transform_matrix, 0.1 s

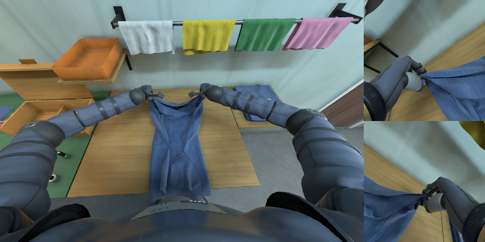R 673 -155 924, 27 0 -96, 96 0 27, 0, tips 16 42 122, 21 57 125, 4 56 124, -12 53 122, -28 55 109. L 672 157 924, 28 0 -96, -96 0 -28, 0, tips 16 -43 122, 20 -58 125, 4 -58 124, -12 -54 122, -28 -56 109. Base. Head -3 54. Camera 123 -4 1445, 58 -3 -81, -5 -100 0
right matrix: -0.003 0.962 0.274 0.673 1.000 0.003 0.001 -0.155 0.001 0.274 -0.962 0.924; gripper: 0.000; thumb: 0.016 0.042 0.122; index: 0.021 0.057 0.125; middle: 0.004 0.056 0.124; ring: -0.012 0.053 0.122; little: -0.028 0.055 0.109
left matrix: 0.004 -0.960 0.280 0.672 -1.000 -0.004 0.001 0.157 0.001 -0.280 -0.960 0.924; gripper: 0.000; thumb: 0.016 -0.043 0.122; index: 0.020 -0.058 0.125; middle: 0.004 -0.058 0.124; ring: -0.012 -0.054 0.122; little: -0.028 -0.056 0.109
base: 0.000 0.000 0.000
head: -0.049 0.951

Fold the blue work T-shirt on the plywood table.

right matrix: -0.002 0.985 0.172 0.685 1.000 0.002 -0.002 -0.155 -0.003 0.172 -0.985 0.900; gripper: 0.001; thumb: 0.017 0.051 0.118; index: 0.020 0.050 0.122; middle: 0.004 0.054 0.123
left matrix: 0.004 -0.985 0.173 0.684 -1.000 -0.003 0.003 0.157 -0.002 -0.173 -0.985 0.900; thumb: 0.016 -0.052 0.118; index: 0.020 -0.050 0.122; middle: 0.005 -0.055 0.123; little: -0.027 -0.057 0.109
head: -0.048 0.951
